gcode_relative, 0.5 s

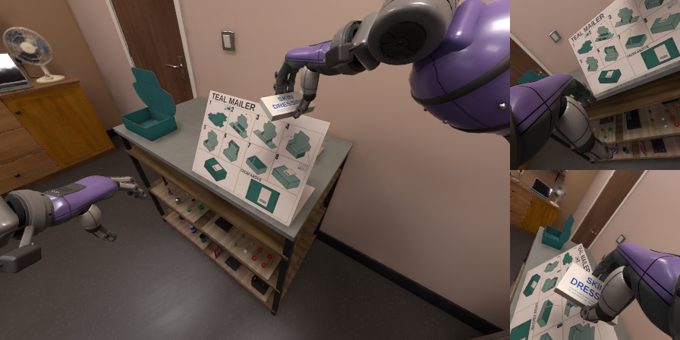R 541 -189 1167, 36 10 -93, 89 24 38, 50, tips 15 13 124, 21 78 125, 4 78 125, -13 78 121. L 478 183 984, 23 -13 -97, -83 49 -26, 79, tips 15 0 124, 21 -94 125, 4 -94 125, -12 -95 122. Base. Head -14 40. Camera 172 -21 1312, 74 -19 -64, -25 -97 0

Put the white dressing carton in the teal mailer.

T1 G91 G1 X0.0 Y0.0 Z0.0 A0.0 B0.0 C0.0 S34.8
M100 (base) -5.4 40.6 -2.7
